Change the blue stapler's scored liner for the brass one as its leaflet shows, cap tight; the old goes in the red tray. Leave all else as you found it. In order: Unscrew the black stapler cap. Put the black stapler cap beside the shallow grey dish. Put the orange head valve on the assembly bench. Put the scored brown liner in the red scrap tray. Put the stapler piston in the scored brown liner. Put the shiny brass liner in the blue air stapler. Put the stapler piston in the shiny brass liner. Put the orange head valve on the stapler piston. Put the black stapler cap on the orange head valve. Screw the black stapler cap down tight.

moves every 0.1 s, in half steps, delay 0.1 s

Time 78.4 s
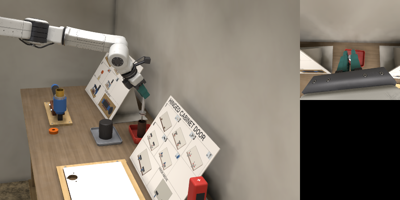C523 R508677679551580530550500414011e397612665

R436414516500490500500
R421428519500488500500
R408442521500484500500
R400454524499482502500
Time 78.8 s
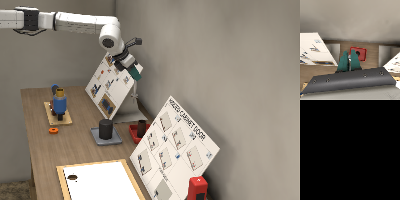C523 R496659682550580534556500417011e385604673

R396462526499482502500e411470526
R394470525499482502500e406492520
R391476525500482500500e403516511
R391484525500482500500e405518506
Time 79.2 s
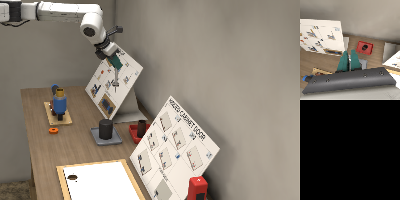C523 R472650687544580540567500426011e362601679

R390488527500480500500
R388492525499480502500
R387498527499480502500
R388502525500482500500
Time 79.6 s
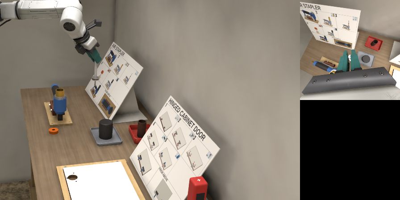C523 R449647693539580546576500435011e342601679

R388510525500482500500
R391516525499482502500
R395526523499482502500
R405538521500484500500
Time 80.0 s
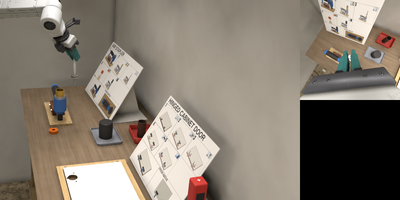C523 R429649698533580550583500445011e327602676

R436550513500488500500
R468558507
R492552501
R497540500
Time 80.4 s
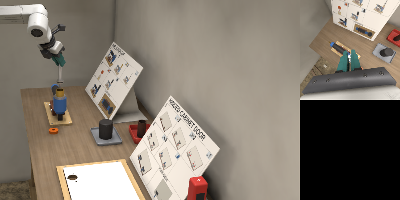C523 R415659701529580552588500452011e315608670

R500520500
hold
R500500500
hold
